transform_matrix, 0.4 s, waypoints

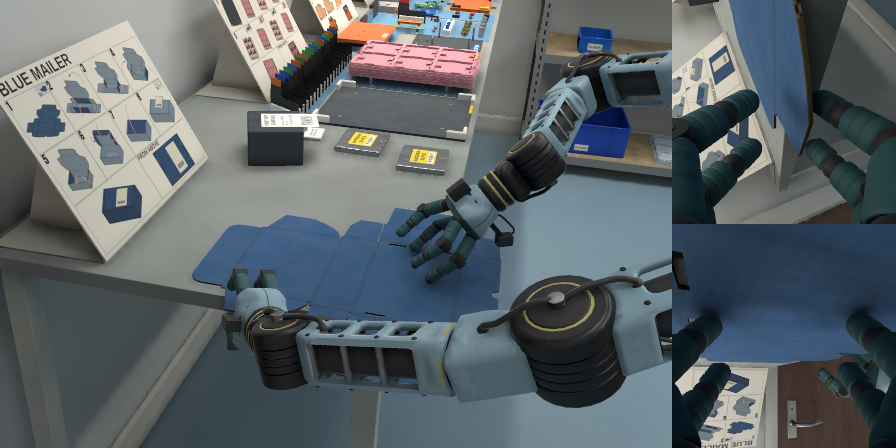R 486 -82 29, 69 29 -67, -38 92 0, 77, tips 18 -46 131, 19 47 131, -19 46 131, -19 -46 131. L 700 102 12, 51 -80 -33, -3 37 -93, 30, tips 19 23 131, 19 -23 131, -19 -23 131, -19 23 131. Base. Camera 400 902 592, 19 -86 -47, -97 -24 4
right matrix: -0.616 -0.382 0.689 0.486 -0.252 0.924 0.286 -0.082 -0.746 0.002 -0.666 0.029; gripper: 0.077; thumb: 0.018 -0.046 0.131; index: 0.019 0.047 0.131; middle: -0.019 0.046 0.131; ring: -0.019 -0.046 0.131
left matrix: -0.862 -0.031 0.506 0.700 -0.481 0.366 -0.796 0.102 -0.161 -0.930 -0.331 0.012; gripper: 0.030; thumb: 0.019 0.023 0.131; index: 0.019 -0.023 0.131; middle: -0.019 -0.023 0.131; ring: -0.019 0.023 0.131
base: 0.000 0.000 0.000

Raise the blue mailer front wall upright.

right matrix: -0.618 -0.383 0.686 0.486 -0.257 0.924 0.283 -0.082 -0.743 -0.002 -0.670 0.024; gripper: 0.074; thumb: 0.020 -0.045 0.131; index: 0.019 0.045 0.132; middle: -0.019 0.047 0.131
left matrix: -0.862 -0.032 0.506 0.702 -0.481 0.368 -0.796 0.103 -0.161 -0.929 -0.332 0.011
